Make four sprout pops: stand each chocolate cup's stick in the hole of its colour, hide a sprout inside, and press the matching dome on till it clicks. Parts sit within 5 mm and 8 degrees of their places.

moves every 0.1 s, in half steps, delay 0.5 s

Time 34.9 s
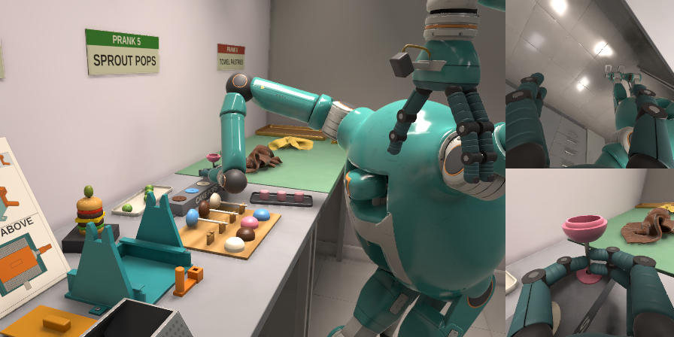C515 R472597592467511594594501533000t500490630i512506630m488507631e494525574 L563533386500600500465500594126t500575645i512426647m488426647e634497391

Rt500498500i500502500m500502500
Rt500497500i500503500m500503500
Rt500495500i500506500m500506500
Rt500491500i500511500m500511500
Rt500493500
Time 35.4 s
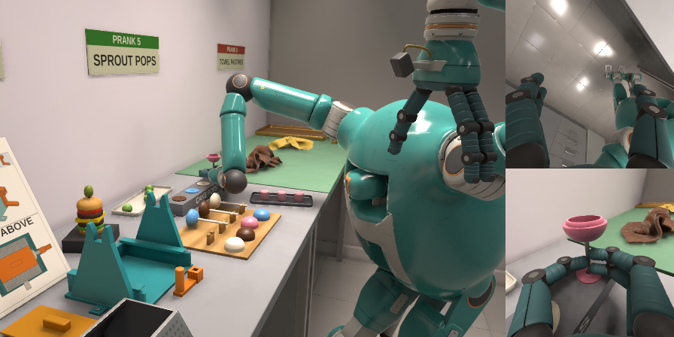C515 R472597592467511594594501533000t500489630i512506631m488507631e494525574 L563533386500600500465500594126t500575645i512426647m488426647e634497391

Rt500496500
hold
hold
hold
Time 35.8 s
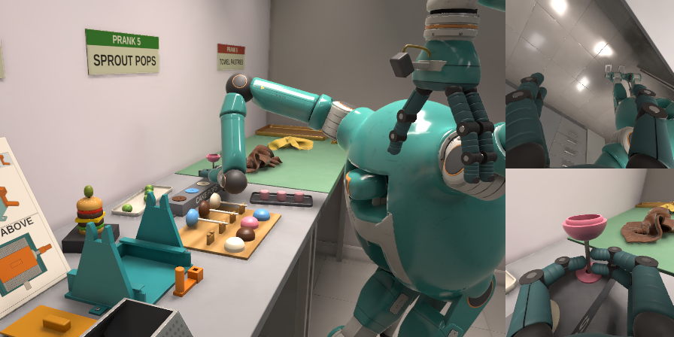C515 R472597592467512594594501533008t500485630i512511630m488511631e494525574 L563533386500600500465500594126t500575645i512426647m488426647e634497391

hold
R500500498
hold
R503498493
R505496485
